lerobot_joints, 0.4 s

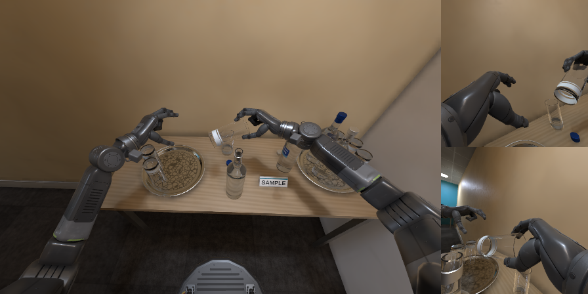R joints 46 42 -51 86 138 -30 -51, 547 -81 290, 12 82 -56, 64 37 67, 56, tips 15 11 124, 24 81 126, 6 82 125, -10 42 56, -22 41 51. L joints 13 31 -7 112 60 -34 0, 529 175 298, 52 -59 -62, -71 11 -69, 90, tips 15 6 124, 24 -100 126, 6 -99 125, -10 -40 66, -21 -39 59. Torso joints 348. Base. Head 0 47. Camera 76 0 699, 67 0 -74, 0 -100 0
{"right_j1.pos": 45.7, "right_j2.pos": 42.1, "right_j3.pos": -50.8, "right_j4.pos": 86.2, "right_j5.pos": 138.1, "right_j6.pos": -29.7, "right_j7.pos": -51.0, "right_grip.pos": 58, "right_thumb_x.pos": 14.5, "right_thumb_y.pos": 11.3, "right_thumb_z.pos": 124.4, "right_index_x.pos": 24.3, "right_index_y.pos": 81.3, "right_index_z.pos": 125.5, "right_middle_x.pos": 6.3, "right_middle_y.pos": 82.4, "right_middle_z.pos": 124.9, "right_ring_x.pos": -10.4, "right_ring_y.pos": 42.1, "right_ring_z.pos": 56.5, "right_little_x.pos": -21.7, "right_little_y.pos": 41.0, "right_little_z.pos": 51.3, "left_j1.pos": 13.3, "left_j2.pos": 30.9, "left_j3.pos": -6.7, "left_j4.pos": 111.8, "left_j5.pos": 60.5, "left_j6.pos": -34.4, "left_j7.pos": -0.3, "left_grip.pos": 93, "left_thumb_x.pos": 15.2, "left_thumb_y.pos": 5.5, "left_thumb_z.pos": 124.2, "left_index_x.pos": 23.6, "left_index_y.pos": -99.6, "left_index_z.pos": 125.7, "left_middle_x.pos": 5.9, "left_middle_y.pos": -98.7, "left_middle_z.pos": 125.5, "left_ring_x.pos": -9.6, "left_ring_y.pos": -39.9, "left_ring_z.pos": 65.9, "left_little_x.pos": -20.9, "left_little_y.pos": -39.3, "left_little_z.pos": 59.1, "t1.pos": 347.8, "forward.pos": 0.0, "left.pos": 0.0, "turn_left.pos": 0.0, "pan.pos": -0.1, "tilt.pos": 47.0}

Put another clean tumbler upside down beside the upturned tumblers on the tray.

{"right_j1.pos": 41.8, "right_j2.pos": 30.2, "right_j3.pos": -46.1, "right_j4.pos": 83.0, "right_j5.pos": 141.6, "right_j6.pos": -23.3, "right_j7.pos": -48.2, "right_grip.pos": 43, "right_thumb_x.pos": 20.2, "right_thumb_y.pos": 59.9, "right_thumb_z.pos": 107.7, "right_index_x.pos": 21.9, "right_index_y.pos": 56.6, "right_index_z.pos": 120.5, "right_middle_x.pos": 5.1, "right_middle_y.pos": 56.3, "right_middle_z.pos": 117.2, "right_ring_x.pos": -10.7, "right_ring_y.pos": 42.4, "right_ring_z.pos": 56.2, "right_little_x.pos": -21.2, "right_little_y.pos": 41.0, "right_little_z.pos": 51.2, "left_j1.pos": 12.9, "left_j2.pos": 25.3, "left_j3.pos": -7.3, "left_j4.pos": 108.5, "left_j5.pos": 66.9, "left_j6.pos": -26.1, "left_j7.pos": -1.7, "left_grip.pos": 93, "left_thumb_x.pos": 15.3, "left_thumb_y.pos": 5.5, "left_thumb_z.pos": 124.2, "left_index_x.pos": 23.6, "left_index_y.pos": -99.5, "left_index_z.pos": 125.8, "left_middle_x.pos": 5.9, "left_middle_y.pos": -98.9, "left_middle_z.pos": 125.5, "left_ring_x.pos": -9.6, "left_ring_y.pos": -39.8, "left_ring_z.pos": 65.9, "left_little_x.pos": -21.4, "left_little_y.pos": -39.2, "left_little_z.pos": 58.6, "t1.pos": 347.9, "forward.pos": 0.0, "left.pos": -0.2, "turn_left.pos": 0.0, "pan.pos": 0.0, "tilt.pos": 47.0}
